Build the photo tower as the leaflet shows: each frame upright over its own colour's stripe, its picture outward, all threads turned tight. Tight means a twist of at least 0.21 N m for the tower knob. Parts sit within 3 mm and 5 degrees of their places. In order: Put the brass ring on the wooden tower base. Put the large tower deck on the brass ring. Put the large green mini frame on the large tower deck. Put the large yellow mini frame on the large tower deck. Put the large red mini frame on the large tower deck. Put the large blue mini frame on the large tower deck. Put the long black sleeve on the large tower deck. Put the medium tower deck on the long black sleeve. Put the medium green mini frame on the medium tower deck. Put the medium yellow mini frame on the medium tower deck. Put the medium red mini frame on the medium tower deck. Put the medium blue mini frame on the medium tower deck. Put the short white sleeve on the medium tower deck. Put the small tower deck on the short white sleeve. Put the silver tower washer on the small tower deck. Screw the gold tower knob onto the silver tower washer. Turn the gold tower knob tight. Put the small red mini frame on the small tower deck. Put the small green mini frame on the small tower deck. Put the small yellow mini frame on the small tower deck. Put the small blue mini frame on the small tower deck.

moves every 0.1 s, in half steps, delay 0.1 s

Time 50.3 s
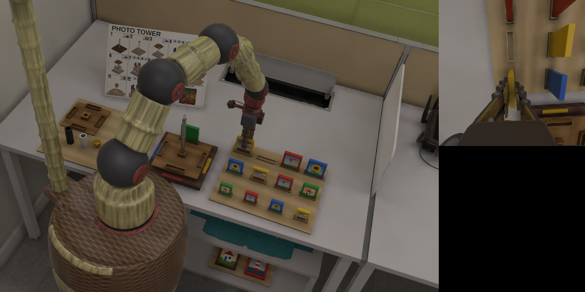C547 R561847576499600500468500405011e519698521

R498446496500498500500
R485424490500482500500
R467422480499464502500
R449438473499444502500
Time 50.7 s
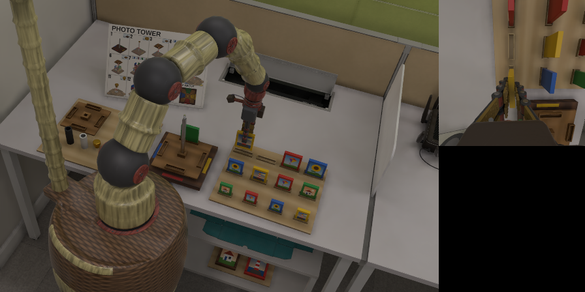C547 R558835574500600501480501402011e515688517

R439458470499432502500
R433476465499426502500
R435476466499426502500
R436476464499426502500
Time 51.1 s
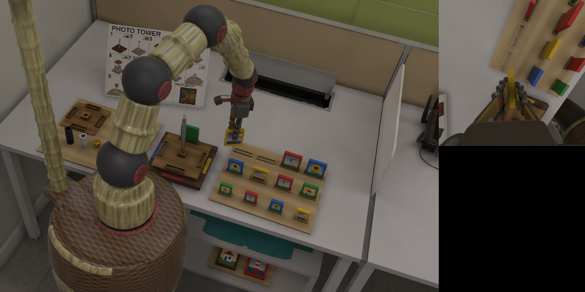C547 R545829568500600500529500404011e507678512

R436476464499426502500
R434480463499426502500
R436484464499428502500
R440490465497430500500
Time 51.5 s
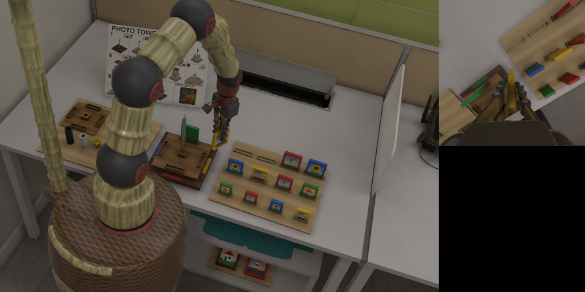C547 R532825561500600499572499431011e499671508

R445492469499434502500
R452500473499444502500
R460510476499456502500
R474522484499472502500
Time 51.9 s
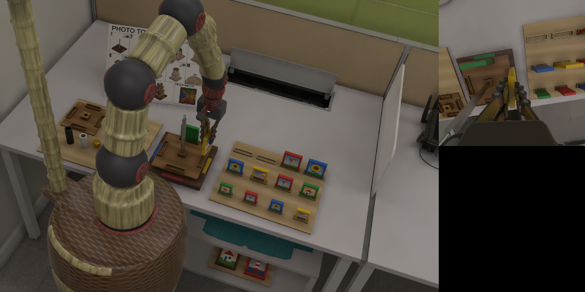C547 R521826556501600498594499465011e494669506

R488528493499486502500
R497520495
R500506497
R500496497503500500500
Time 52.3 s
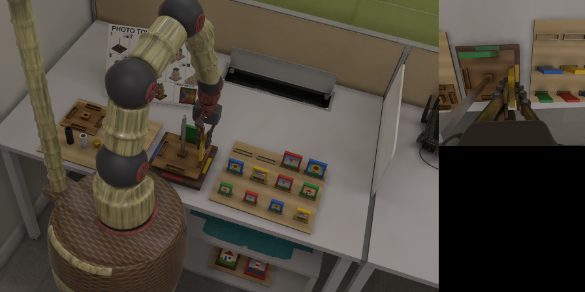C547 R520830556500600498596499471011e494671508

hold
hold
hold
hold
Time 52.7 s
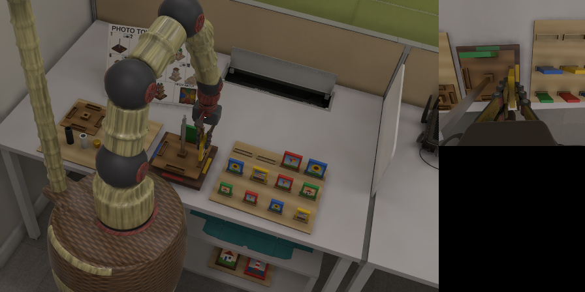C547 R520830555501600499596499471011e494671508

hold
R503498497
hold
hold
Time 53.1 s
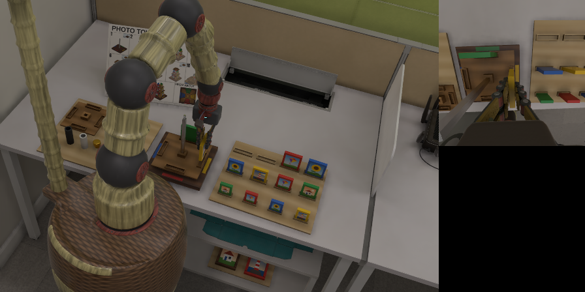C547 R520830555500600499596499471011e494671508

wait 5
R500510497
R498522496500500503500
R498526496
R500518497
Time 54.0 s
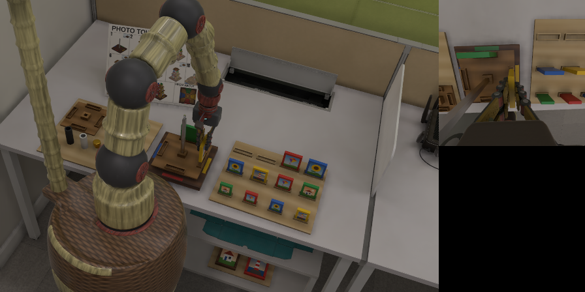C547 R520834555499600498596500471011e496674510

R500514497502500501500
R498512496
R500512497
R501510498
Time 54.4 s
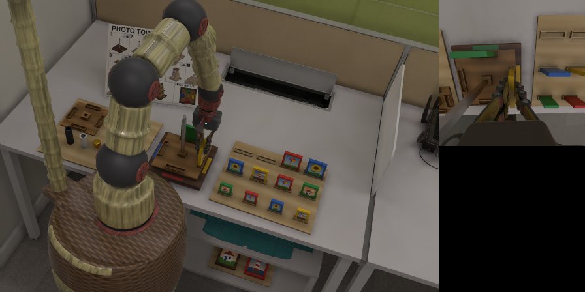C547 R520837555499600499596501471011e497676512

hold
hold
hold
hold
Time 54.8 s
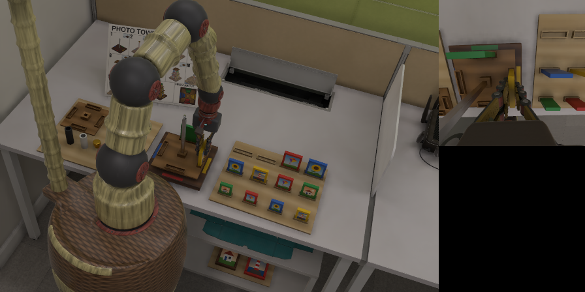C547 R520839555499600499596501471011e497677512

hold
R500498497
Re494510492
R500496494
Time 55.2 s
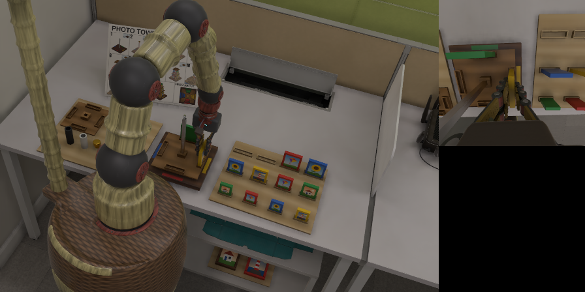C547 R520839555499600499596501471011e497677512

hold
hold
R501498498
R501498498500500500511
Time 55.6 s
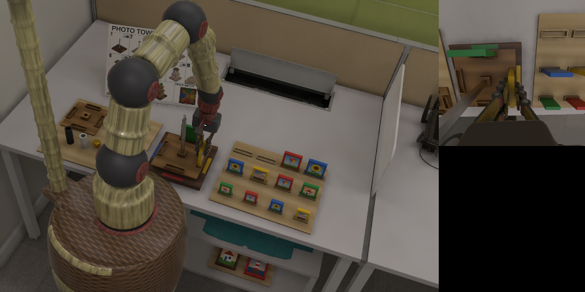C547 R520839555499600499596501471011e497677511

hold
hold
hold
hold
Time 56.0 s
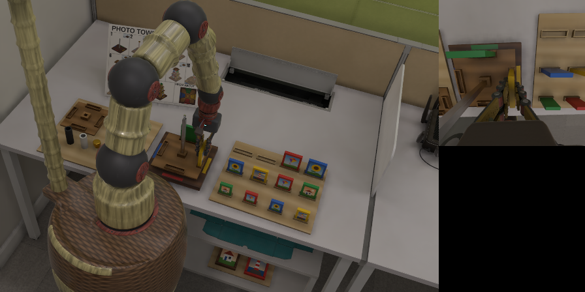C547 R520839555499600499596501471013e497677511

hold
hold
hold
R500476497
R501450498500500500508
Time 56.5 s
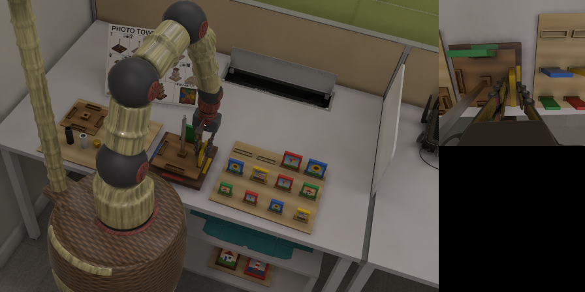C547 R520839555499600499596501471022e496677511

R506416500500498500500e484454463
R518404497500490500500e485452456
R560422501500470500500
R604458504500448500500
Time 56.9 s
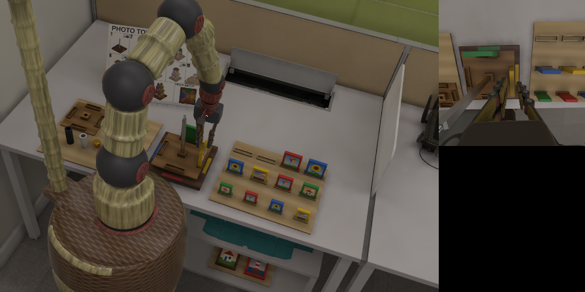C547 R522823555499600499597500476022e494667502

R631490509499434502500
R637504511500430500500
R637508508500430500500
R634506506501430498500
